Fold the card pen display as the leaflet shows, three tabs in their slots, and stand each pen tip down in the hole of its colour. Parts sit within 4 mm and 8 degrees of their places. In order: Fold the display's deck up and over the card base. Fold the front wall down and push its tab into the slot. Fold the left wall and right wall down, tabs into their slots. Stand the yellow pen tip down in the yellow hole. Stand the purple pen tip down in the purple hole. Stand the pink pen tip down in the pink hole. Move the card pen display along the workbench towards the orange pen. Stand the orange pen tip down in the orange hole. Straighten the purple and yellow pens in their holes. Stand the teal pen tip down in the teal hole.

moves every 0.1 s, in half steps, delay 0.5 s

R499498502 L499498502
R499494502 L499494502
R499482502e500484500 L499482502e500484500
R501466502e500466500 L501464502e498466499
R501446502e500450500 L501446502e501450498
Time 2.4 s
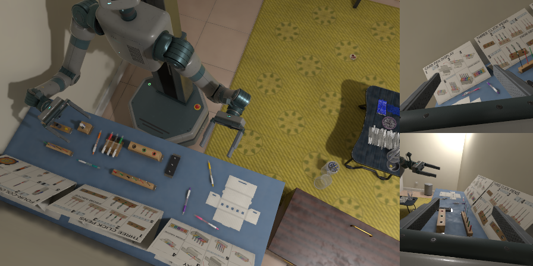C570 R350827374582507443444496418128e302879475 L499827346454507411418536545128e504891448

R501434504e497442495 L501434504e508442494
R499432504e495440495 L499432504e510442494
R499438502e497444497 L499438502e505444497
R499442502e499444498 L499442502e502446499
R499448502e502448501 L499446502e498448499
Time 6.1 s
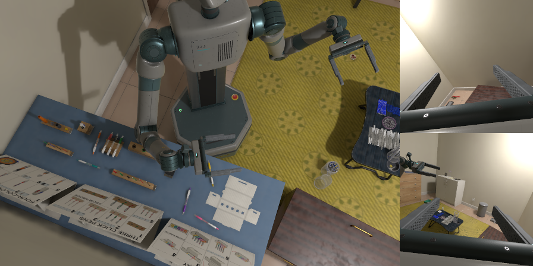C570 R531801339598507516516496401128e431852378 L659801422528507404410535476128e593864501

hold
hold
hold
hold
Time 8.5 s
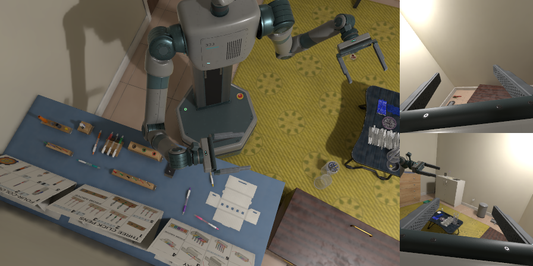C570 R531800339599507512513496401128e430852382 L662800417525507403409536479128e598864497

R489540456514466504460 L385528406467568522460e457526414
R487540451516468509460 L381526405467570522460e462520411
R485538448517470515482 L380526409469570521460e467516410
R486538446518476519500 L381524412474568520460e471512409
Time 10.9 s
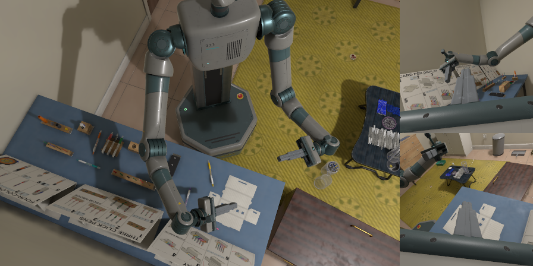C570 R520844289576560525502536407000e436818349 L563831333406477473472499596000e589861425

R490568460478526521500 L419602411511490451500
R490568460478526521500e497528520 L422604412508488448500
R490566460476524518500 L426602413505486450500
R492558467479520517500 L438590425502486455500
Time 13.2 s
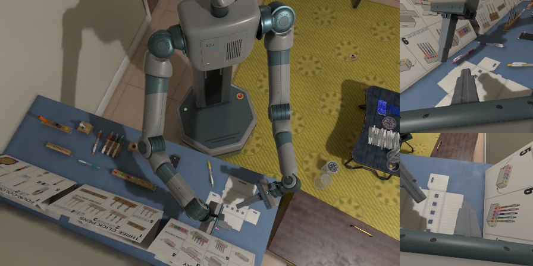C570 R515875269552582476459500409000e434827356 L525873292417545468464500593000e579847400

R499522502 L500538500
L501532502
R501508502 L503528505
hold
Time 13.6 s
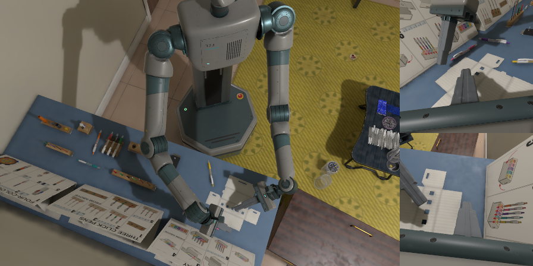C570 R515885267553582477460500408000e438829356 L522883290417545468464500593000e576845397

hold
hold
R507506512 L504530507
R511504522 L506534508
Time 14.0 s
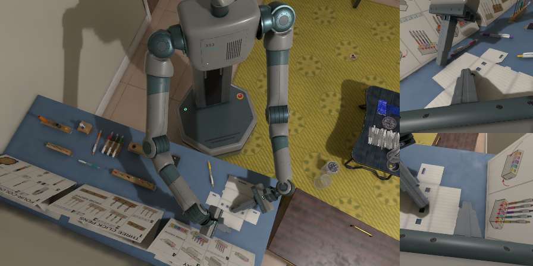C570 R515887267553582477460500408000e438829356 L521885289416544467464501593000e576843396

R513502522
R512500518
R509494513
R509488513
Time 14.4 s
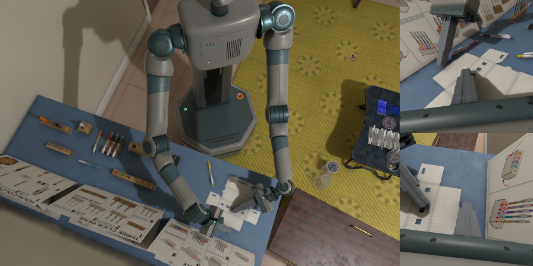C570 R515887267553582476460500409000e438829356 L521886289416542466464501593000e576843395

R511478513
R510470515
R513464520
R516460525
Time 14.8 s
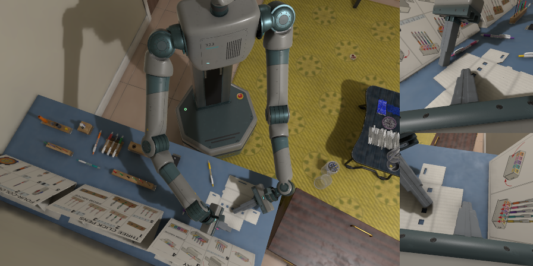C570 R516887268552582475459498409000e437830357 L522886288416542466464502593000e576843395

R518460532
R520464532 L503532511
R512480516 L503518511
R502500494 L503504513
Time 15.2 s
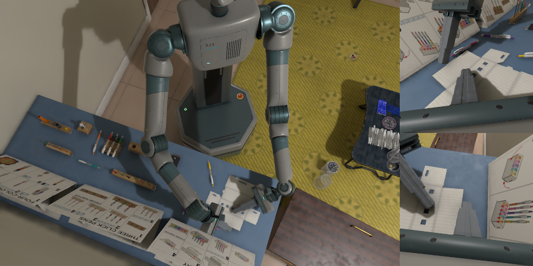C570 R516883269552582475459498409000e436829357 L522886288416542466464502593000e576843395

R492520475 L507490521
R490532468 L514480531
R489538472e519502497 L521478545
R492538485e516506500 L525486559
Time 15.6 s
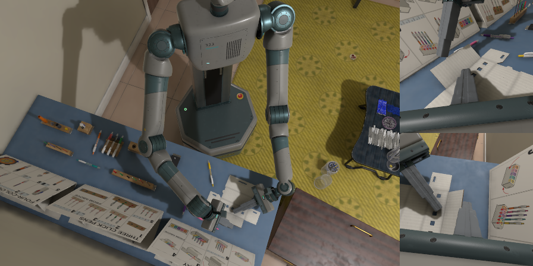C570 R518876273552582476459498409000e433829357 L522886289416542466464501593000e576843396

R497536497 L523502558
R501530502 L522516549
R503522505 L514534531
R503514505 L508546517
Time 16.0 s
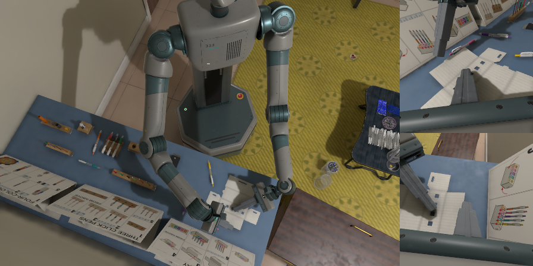C570 R517880268553582477460500408000e436828355 L523884292417545467463500593000e577848401

L504538507
hold
L502534507
hold
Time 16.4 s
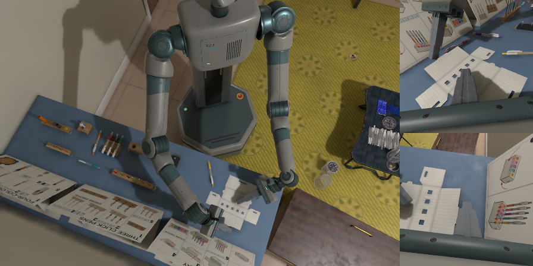C570 R516885267553582477460500408000e438829356 L527884300417545467463500593000e579854409

hold
hold
hold
hold
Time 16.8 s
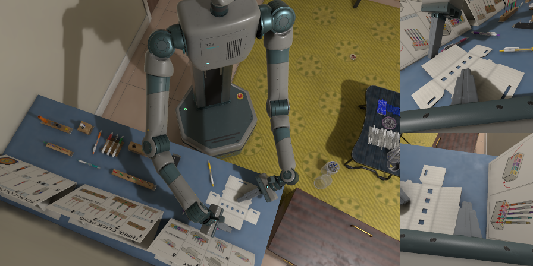C570 R516886268553582477460500408000e438829356 L527886301416542466464502593000e579854409

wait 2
R502500507 L500534508
R505494514 L498534508
R507482521
R510470525
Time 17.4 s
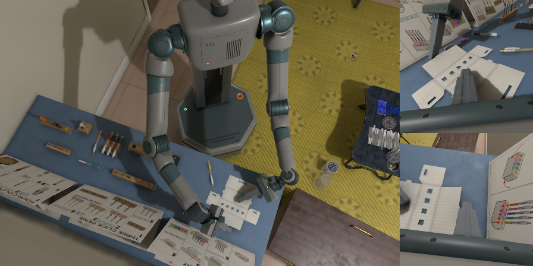C570 R516886268553582477460500408000e438829356 L527886301416542466463502593000e579854408

R514462533
R519464545
R526474557
R530490566
R533506569
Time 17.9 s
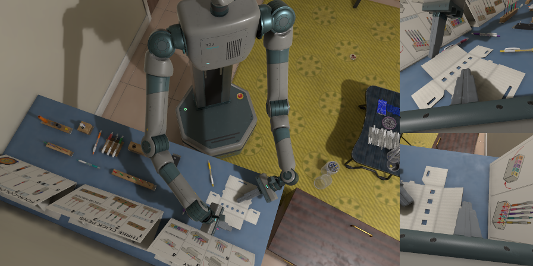C570 R517883270553582476459499409000e436830357 L527886300416542466463502593000e579854408

R532518567
hold
R510512515
R491510473
